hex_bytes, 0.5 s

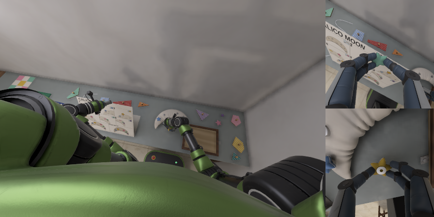R 50 938 280, -3 100 0, 90 3 -44, 27, tips 0 -19 145, 12 31 146, -12 21 147. L -363 653 352, -4 81 59, 97 -11 22, 14, tips 0 16 145, 12 -15 146, -12 -15 146. Base. Head 11 64. Camera 985, 0 90 44, 100 0 0

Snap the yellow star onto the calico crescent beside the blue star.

7CD7707F58FBA86485E638008008008008008008008008007FE8007FC800800800FFF800800800800800800800800800800800800800800
